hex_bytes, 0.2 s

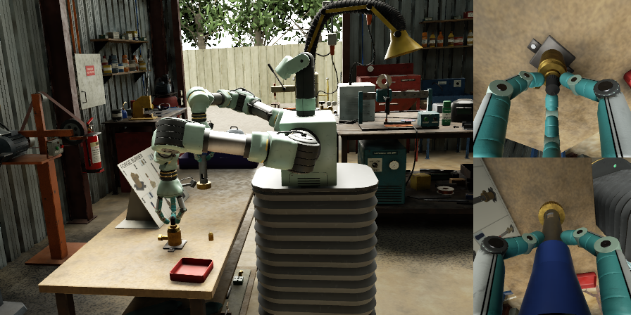R -159 389 1732, 0 100 0, 57 -1 -82, 24, tips 0 -19 144, 18 10 144, -17 10 144. L -256 551 1483, 0 100 0, 86 0 -50, 23, tips 0 20 147, 17 -10 147, -17 -10 147. Base. Camera 653, -1 22 97, 100 5 0

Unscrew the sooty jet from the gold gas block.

800800800800800800EF48008008008008008008008008008008008007FE7FF7F7D848007F08007EF80E80081A813800800800800
